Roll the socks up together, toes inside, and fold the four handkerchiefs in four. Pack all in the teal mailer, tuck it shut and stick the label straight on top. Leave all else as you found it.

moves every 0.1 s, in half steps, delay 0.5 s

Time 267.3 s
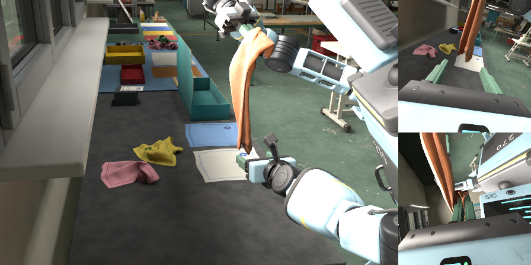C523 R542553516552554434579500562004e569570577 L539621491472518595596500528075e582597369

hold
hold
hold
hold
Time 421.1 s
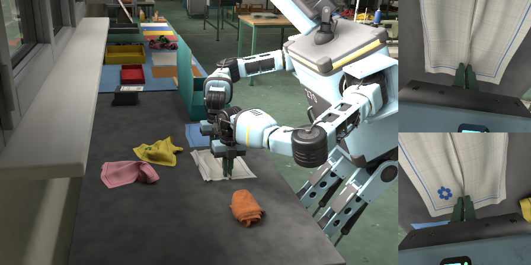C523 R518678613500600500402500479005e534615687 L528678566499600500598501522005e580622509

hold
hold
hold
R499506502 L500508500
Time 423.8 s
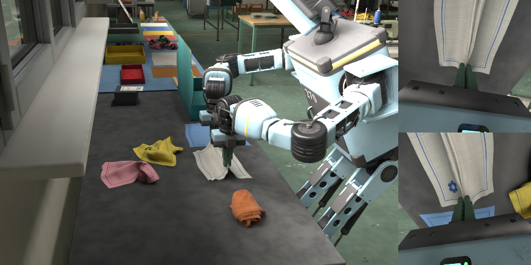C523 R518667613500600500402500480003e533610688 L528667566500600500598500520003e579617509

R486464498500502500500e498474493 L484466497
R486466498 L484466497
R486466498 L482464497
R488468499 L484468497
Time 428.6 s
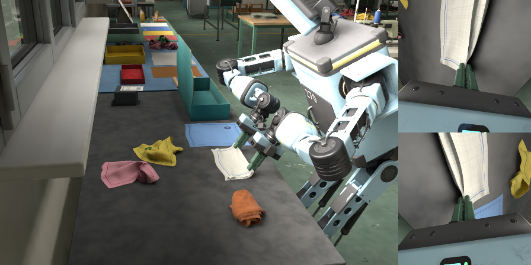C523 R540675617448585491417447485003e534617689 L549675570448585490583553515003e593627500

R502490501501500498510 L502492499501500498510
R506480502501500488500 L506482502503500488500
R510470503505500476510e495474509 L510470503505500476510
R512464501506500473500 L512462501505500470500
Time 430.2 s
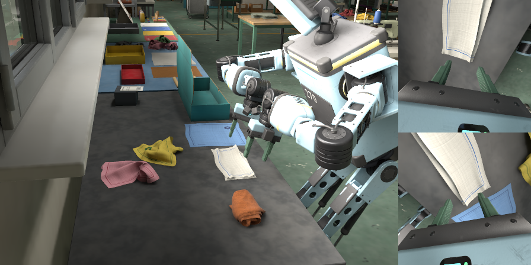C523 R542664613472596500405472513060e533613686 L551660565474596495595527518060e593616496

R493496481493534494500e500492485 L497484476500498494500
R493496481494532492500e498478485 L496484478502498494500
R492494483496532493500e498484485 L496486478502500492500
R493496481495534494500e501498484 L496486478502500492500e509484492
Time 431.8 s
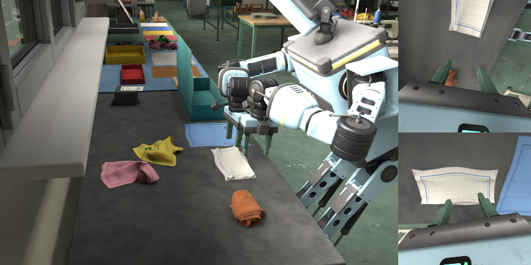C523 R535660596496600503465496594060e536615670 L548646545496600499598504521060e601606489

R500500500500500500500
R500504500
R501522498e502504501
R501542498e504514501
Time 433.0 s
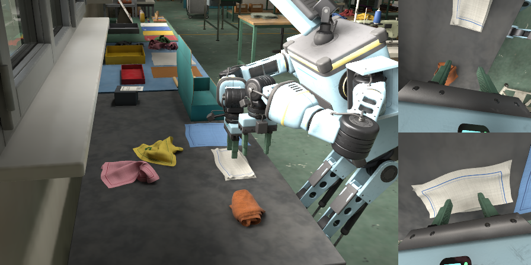C523 R534673593500600500483500598060e538622669 L548644541500600500598500521060e602605489

hold
R500504500
R500508500
R500510500
R500508500
R500506500
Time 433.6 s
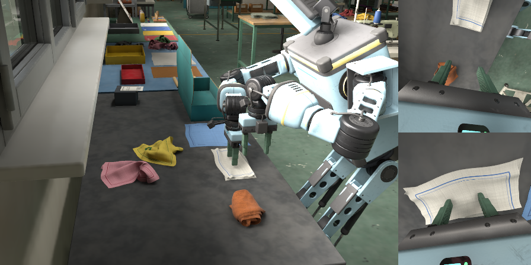C523 R535676593500600500483500598060e539624669 L548644541500600500598500521060e602605489

R500506500
R500508500
hold
hold
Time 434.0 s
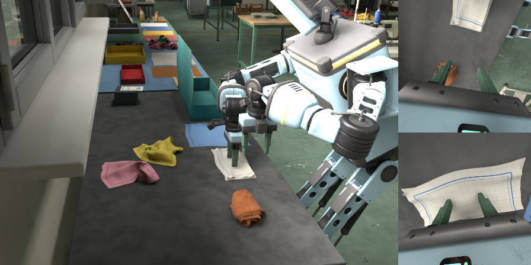C523 R535678593500600500483500598060e539625668 L548644541500600500598500521060e602605489

R500506500500500500492
hold
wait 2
R500506500500500500495
hold
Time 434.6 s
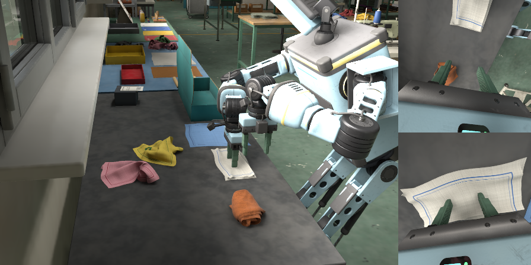C523 R535678592500600500483500598060e539625668 L548644541500600500598500521060e602605489

R500506500500500500494
hold
R499506502500500500494
hold
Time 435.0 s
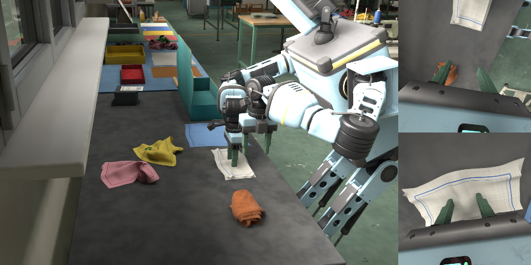C523 R535678592500600500483500598048e539625668 L548644541500600500598500521060e602605489

R500506500500500500495
hold
R500508500500500500494
hold
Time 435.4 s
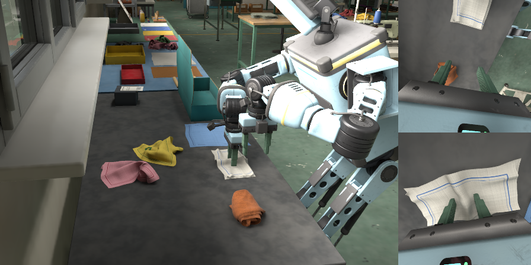C523 R535678592500600500483500598037e539625668 L548644541500600500598500521060e602605489

R499506502500500500494
hold
R500506500500500500494
hold
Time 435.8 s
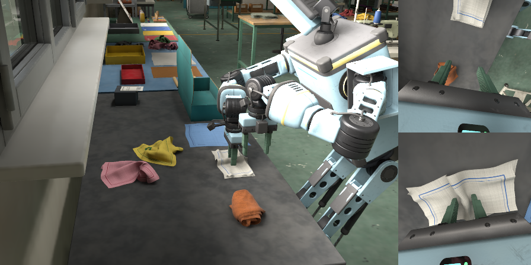C523 R534678592500600500483500598026e539625668 L548644541500600500598500521060e602605489

R502506501500500500494
hold
R500508500501500498494
R500506500501500498494
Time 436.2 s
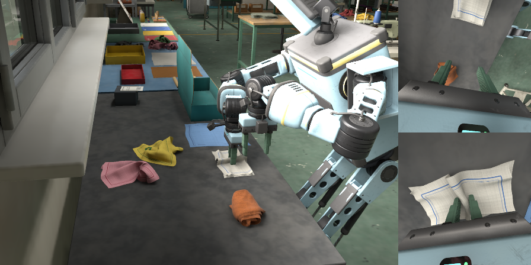C523 R534678592500600500482500598016e539625669 L548644541500600500598500521060e602605489

R500506500500500500504
hold
R500500500
hold
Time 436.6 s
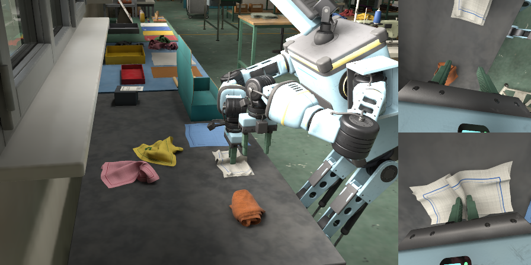C523 R534678592500600500482500598007e539625669 L548644541500600500598500521060e602605489

hold
hold
hold
R500486500500500500495
R500468500
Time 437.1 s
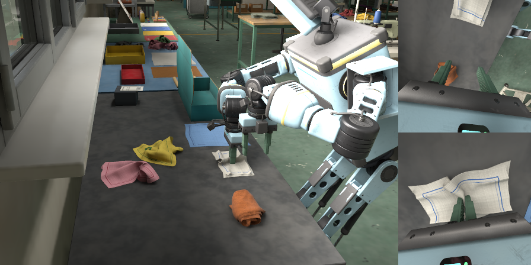C523 R534678592500600500482500598006e539625668 L548644541500600500598500521060e602605489

R500460500
R502462501
R502462501
R502460499
R502460499
R504462499
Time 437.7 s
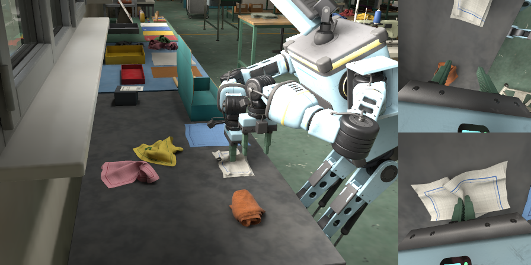C523 R534675592500600500482500598003e539623668 L548644541500600500598500521060e602605489

R509462498
R514464496
R518464495e496476491
R519464493e494462492
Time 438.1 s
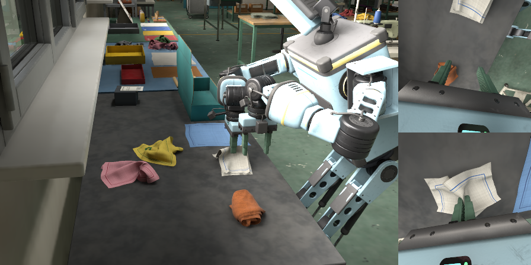C523 R535665592500600500482500598003e537619668 L548644541500600500598500521060e602605489

R519462493501500498500e493456494
R518462495e495462494
R518464497e497464497
R516466496e497458495
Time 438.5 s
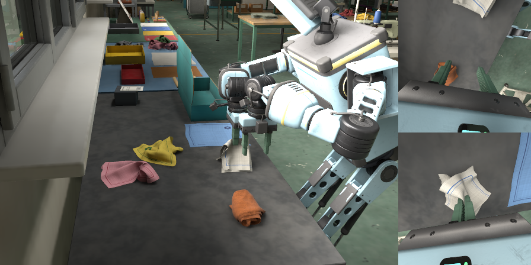C523 R537657592500600500482500598003e536615667 L548644541500600500598500521060e602605489

R509480496e499470498
hold
R501500498
R500500500
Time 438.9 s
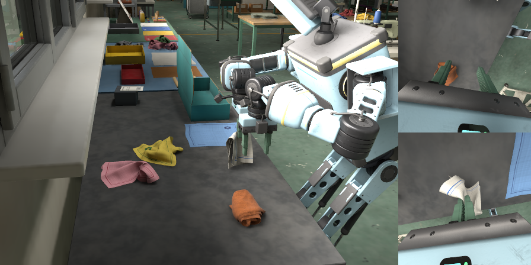C523 R541649591500600500482500598003e535606665 L548644541500600500598500521060e602604489

hold
hold
hold
hold
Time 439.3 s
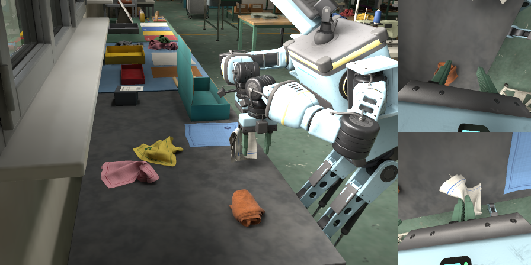C523 R543645590500600500482500598003e535602665 L548644541500600500598500521060e602604489

hold
hold
hold
hold
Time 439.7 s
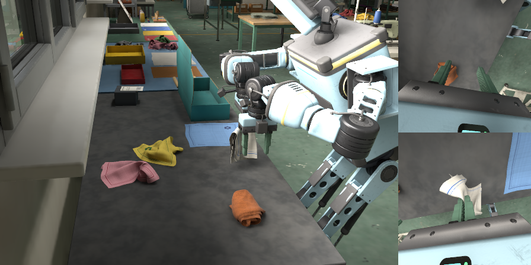C523 R543645590500600500482500598003e535602665 L548644541500600500598500521060e602604489

hold
hold
R507508492
R511518484499500502500
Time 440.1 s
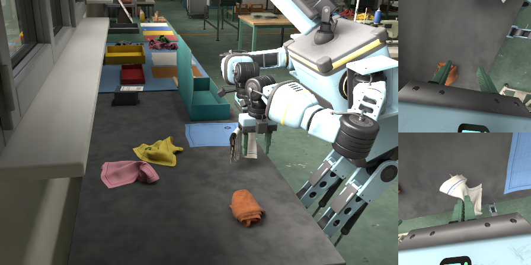C523 R543645590500600500482500598003e535602665 L548644541500600500598500521060e602604489

R512524481
R510522486
R505520504496500499500
R498516522494498500500
R493516531494500498500
R495516532492500498500
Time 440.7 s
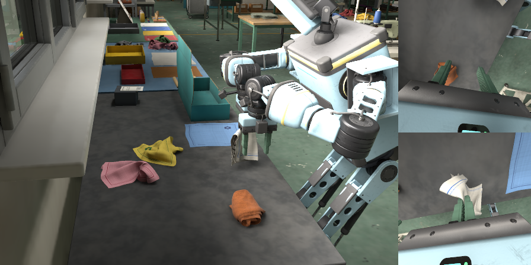C523 R544648588500600500482500598003e536604662 L548644541500600500598500521060e602604489

R494518534490500497500
R491520537486500498500
R491522539484500497500
R492522541484500497500
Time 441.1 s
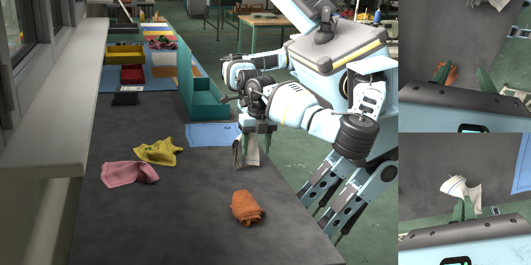C523 R545652589500600498482502598003e536606665 L548644541500600500598500521060e602604489

R493522540485500496500
R493524538482500497500
R492526535482500497500e510524574
R492526535482500497500
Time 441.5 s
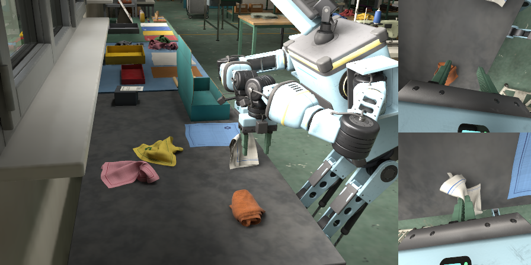C523 R544656596501600490482510598003e534611677 L548644541500600500598500521060e602604489

R492526533482500497500
R494528529480500496500
R495528530482500497500
R496526528482500497500
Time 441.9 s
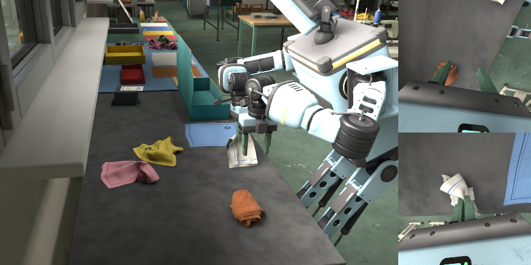C523 R542661605503597478483522596003e535617692 L548644541500600500598500521060e602604489

R496522522484500497500
R495518517488500497500
R496514515490500497500
R498514514490500499500
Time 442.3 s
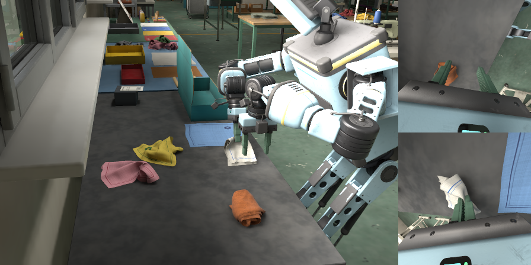C523 R541666612506593465483536592003e539623707 L548644541499600500598500521060e602605489

R497514516490500499500
R497514516492500500500
hold
R499504502498500499500
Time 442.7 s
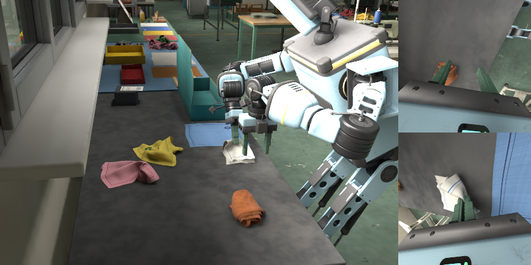C523 R540672617508588454485547587003e545628719 L548644541500600500598500521060e602605489

hold
hold
hold
hold
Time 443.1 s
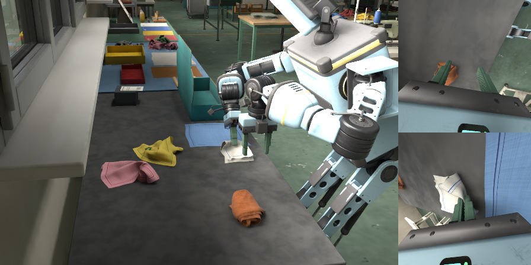C523 R539674621509585448485553584003e548630724 L548644541500600500598500521060e602605489

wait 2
R499498502490500497500
R499496504480500496500
R498498506476500495500
R498496506478500496512
R499494504486500498500
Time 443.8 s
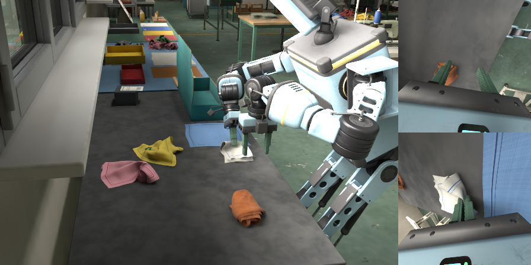C523 R539675620509585448485553583003e548630724 L548644541500600500598500521060e602605489

R499492504496500501520
R501490504500500500500
R499490504500500500516
R499490504
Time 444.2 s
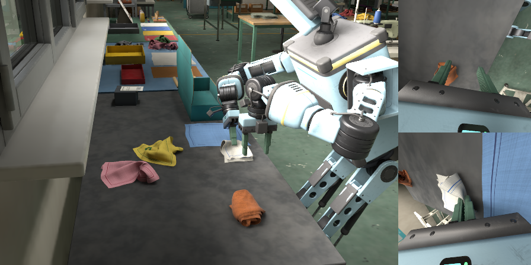C523 R539674621511578438486563577003e552631729 L548644541500600500598500521060e602605489

R500488506502500501508
R499478512514500502500
R497468518526500503508e473460486
R496460520530500505500e466452480
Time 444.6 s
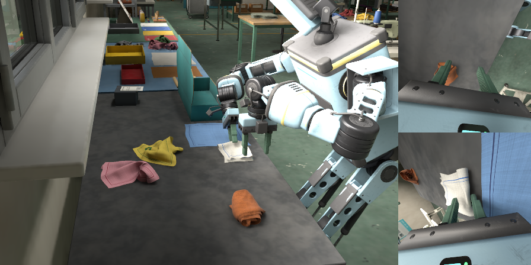C523 R539672622511574434487567573030e554631732 L548644541500600500598500521060e602605489

R496462520532500505500
R493470510530500505500
R488476497527500506500
R488482492528500504500
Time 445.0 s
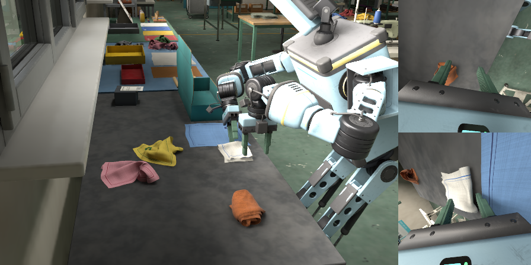C523 R539668624510579439486562577059e551626731 L548644541500600500598500521060e602604489

R490482491526500503500
R490480491526500505500
R490480493526500505500
R490480493526500503500
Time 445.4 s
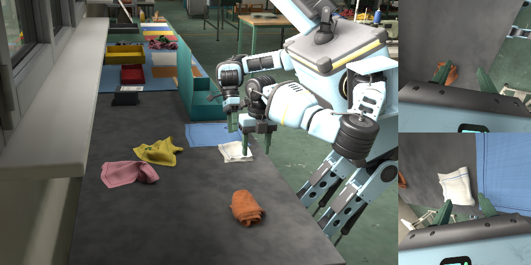C523 R538661627507589456484545588060e546620727 L548644541500600500598500521060e602605489

R490482491526500503500
R493488494515500504500
hold
R499500502500500500500
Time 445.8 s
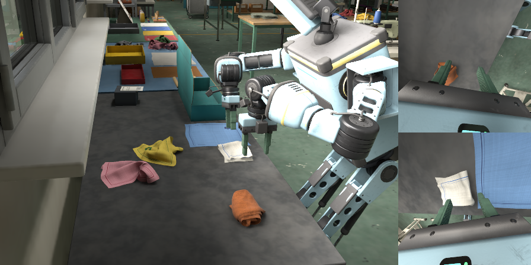C523 R535657626504597475483526595060e539614715 L548644541500600500598500521060e602605489

hold
hold
B497496500
B493488499
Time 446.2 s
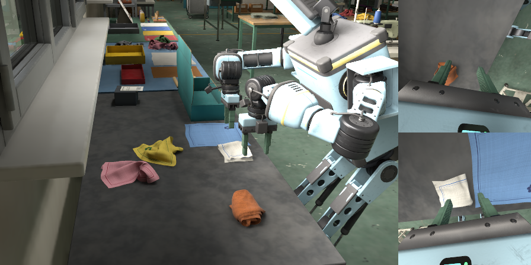C523 R533654624501600491482509598060e535609705 L548644541500600500598500521060e602605489

B488480499
B484474499
B482470499
B482469499
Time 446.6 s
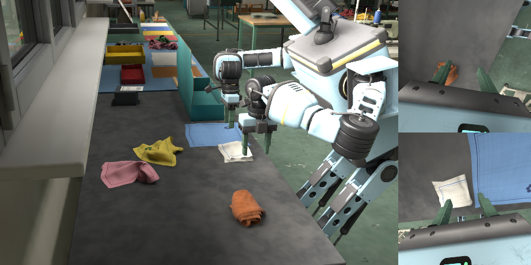C523 R533654624501600491482509598060e535609705 L548644541500600500598500521060e603605489

B483471499
B485475499
B488480499
B493488499
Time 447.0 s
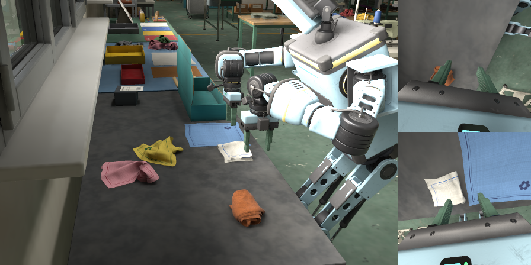C523 R536654633501600491482509598060e538609713 L551644550500600500598500521060e605605497

hold
hold
hold
hold
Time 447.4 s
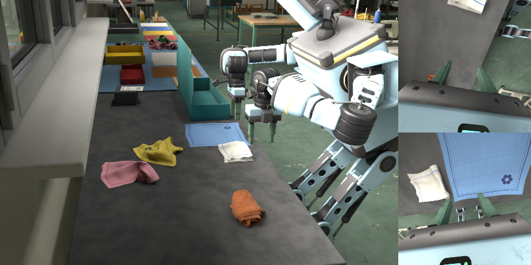C523 R542654649501600491483509598060e544609730 L556644566500600500598500521060e610605513

hold
hold
hold
R493500510502486501500 L489504522
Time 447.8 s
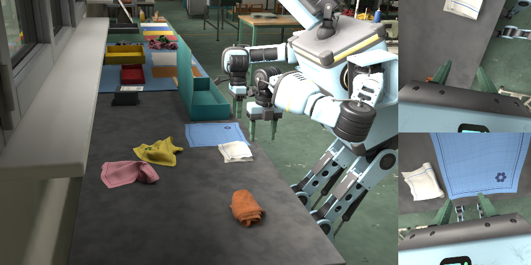C523 R542654651501600491483509598060e545609731 L557644568500600500598500521060e611605514

R486500525501470502500 L481508544500502500497
R482502532501466502500 L476510555
R483502530502466501500 L474508553
R483500528504464501500 L477508552500502500500
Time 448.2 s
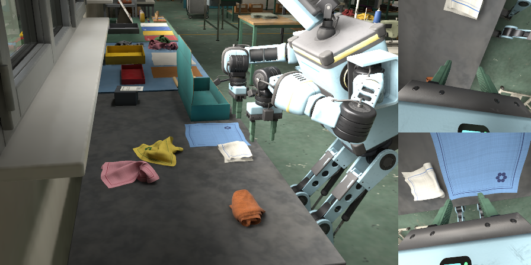C523 R542654650501600491483509598060e545609731 L557644567500600500598500521060e611605514

R484500527503464503497 L477510552
R483500528501466502500 L476510553
R481500530501466502497 L476510553500502500500
R481500530501466502500 L477508552
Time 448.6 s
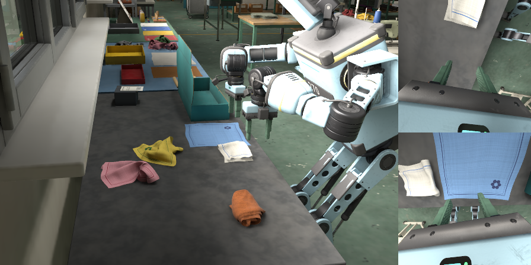C523 R540654655501600492466508594060e546608735 L553645575500600500598500520057e603606519

R483500528503466503500 L475508551500502500497e462498539
R483500528504466501500 L475510551500502500497
R483500528502466501500 L477510552
R483500528501466502497 L476510553
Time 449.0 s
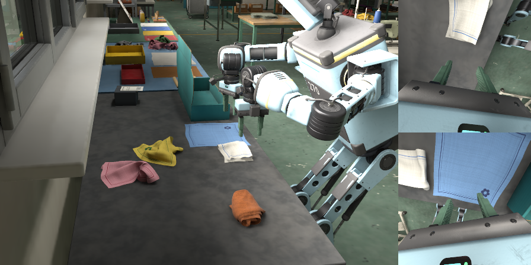C523 R536654662502600494440506580056e547608740 L547647588500600500598500519057e591609529

R483500528503466503497 L476508553501502502500
R481500528503466503500e506488516 L477510552
R481500528501466502500 L477510552500502500500
R481500528501466502500 L476508553
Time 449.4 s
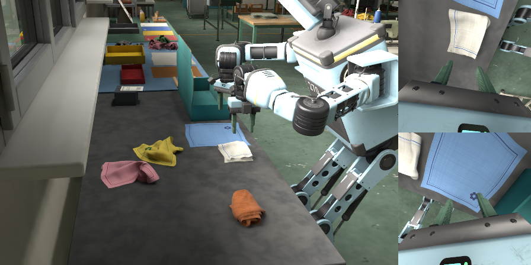C523 R532654668502600496421504561056e549607744 L542650599500600500599500517054e583609538

R483502530502466501500 L476508553500502500497
R483502530504466501500 L477510552500502500497
R483504528503466503500 L477512550
R483520524501472502500 L480526540
